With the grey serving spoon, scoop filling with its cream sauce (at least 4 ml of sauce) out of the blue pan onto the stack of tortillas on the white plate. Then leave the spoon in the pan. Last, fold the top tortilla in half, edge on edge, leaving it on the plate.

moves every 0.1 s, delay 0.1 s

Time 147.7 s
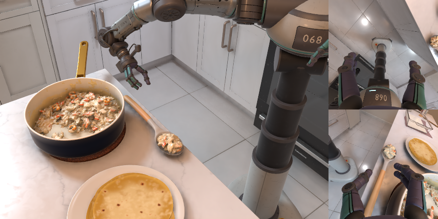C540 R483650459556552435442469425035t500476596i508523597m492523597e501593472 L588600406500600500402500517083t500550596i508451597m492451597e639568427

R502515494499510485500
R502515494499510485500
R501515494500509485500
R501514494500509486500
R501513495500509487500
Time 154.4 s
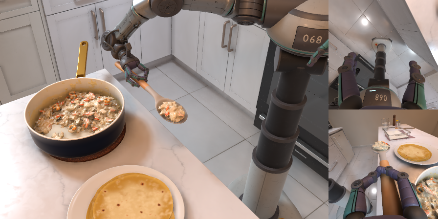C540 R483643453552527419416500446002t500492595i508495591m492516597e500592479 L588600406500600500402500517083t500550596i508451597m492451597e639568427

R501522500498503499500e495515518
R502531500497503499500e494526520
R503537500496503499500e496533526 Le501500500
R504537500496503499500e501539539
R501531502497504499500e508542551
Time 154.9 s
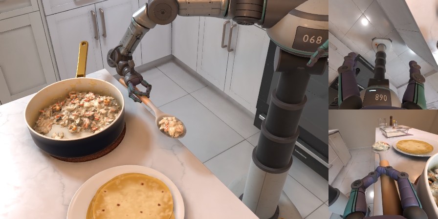C540 R484659453549522415413499450002t500492595i508495591m492516597e498603489 L588600406500600500402500517083t500550596i508451597m492451597e639568427

R499526502497504500500
R500523501498503501500
R502520499499501500500t500520488m500471483
R501514499
R501509500
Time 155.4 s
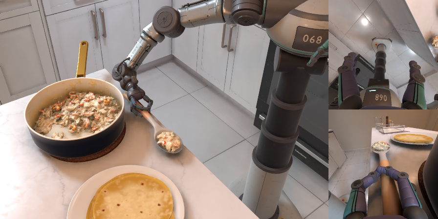C540 R484672453544519412411498455002t500492595i508495591m492516597e503624504 L588600406500600500402500517083t500550596i508451597m492451597e639568427

R501505501
R501503500
R500501500
hold
hold
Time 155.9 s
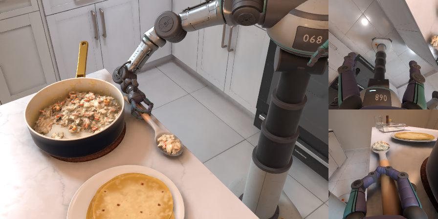C540 R485674453544519412411497455002t500492595i508495591m492515597e504627503 L588600406500600500402500517083t500550596i508451597m492451597e639568426

hold
R500500500t500521488i500493496m500470482
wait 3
Rt500517491i500495497m500476488
Rt500507497i500498498m500490496
Rt500499500i500501500m500500501
Rm500501500
Rt500499500i500501500
Ri500502500m500500499
Rt500498500i500504501m500502500
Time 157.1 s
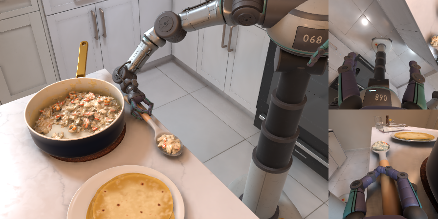C540 R484674453544519412411497455005t500490596i508495591m492518597e504627503 L588600406500600500402500517083t500550596i508451597m492451597e639568427

Rt500493500i500512503m500506500
Rt500489500i500524504m500510499
Rt500490500i500527504m500507499
Ri500526502m500503500
Ri500510501m500499500
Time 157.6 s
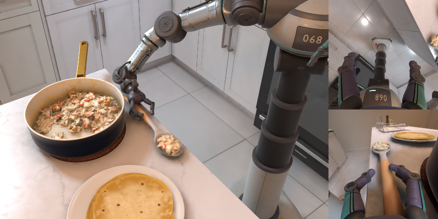C540 R484674453544519412411497455031t500480596i508518596m492526596e504627503 L588600406500600500402500517083t500550596i508451597m492451597e639568427

Ri500500501
Rm500499500
hold
Ri500498500
hold
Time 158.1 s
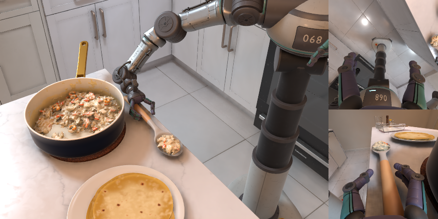C540 R484674453544519412411497455034t500478596i508522597m492525597e504627503 L588600406500600500402500517083t500550596i508451597m492451597e639568427

hold
hold
hold
R500500500500499500500t500501500i500499500m500497500
R499500500501498500500t500502500i500498500m500498500
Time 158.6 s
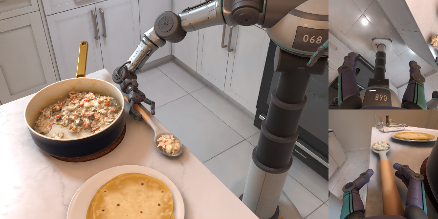C540 R484674453544519412411497454034t500478596i508522597m492525597e504627503 L588600406500600500402500517083t500550596i508451597m492451597e639568427

R499501500502497500500t500511498i500492499m500492499
R498500500503496500500t500501500i500499500m500498500
R498499500503496501500m500498500
R499499500503496501500t500495501
hold
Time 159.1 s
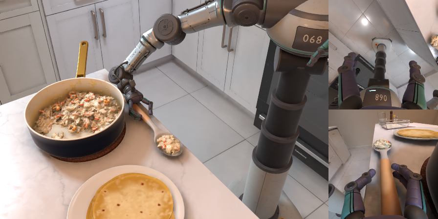C540 R484674453550523416414499449027t500481596i508519596m492520596e503628499 L588600406500600500402500517083t500550596i508451597m492451597e639568427

R500499500
hold
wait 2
R500499500 L500502500
Re496495502 L500506500e500506500
Re494493503 L501511500e500512500
